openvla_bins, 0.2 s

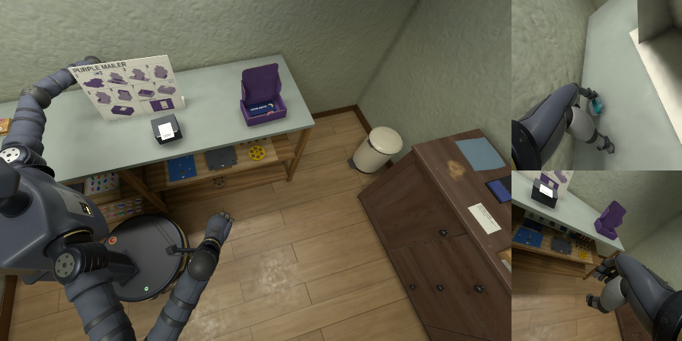R -135 206 828, 1 28 96, 19 -94 28, 37, tips 15 21 124, 21 73 126, 4 73 125, -13 73 121, -28 75 109. L -701 -485 1329, 5 44 90, -84 50 -20, 96, tips 15 12 123, 24 -101 126, 6 -106 126, -10 -40 66, -21 -39 60. Base. Camera 1810, 2 -44 -90

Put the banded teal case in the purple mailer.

128 128 128 128 128 128 97 128 128 128 128 128 128 128 128 128 128 128 128 128 128 128 127 129 128 126 126 129 210 128 119 129 128 136 129 128 136 128 128 128 128 128 128 128 128 128 128
